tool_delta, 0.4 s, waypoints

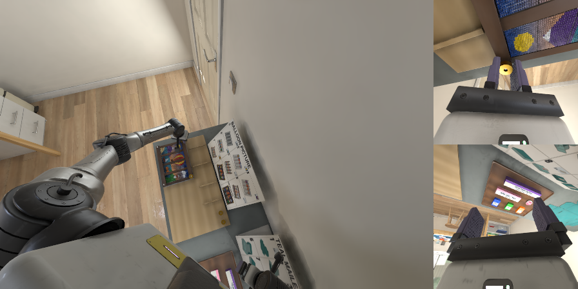R 128 720 -244, -17 98 -13, 79 6 -61, 94. L -219 921 391, 0 100 0, -99 0 17, 23. Base. Camera 1797, 0 93 36, 100 0 0

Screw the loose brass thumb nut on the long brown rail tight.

R500500500 L499501500500500503515 B500500500
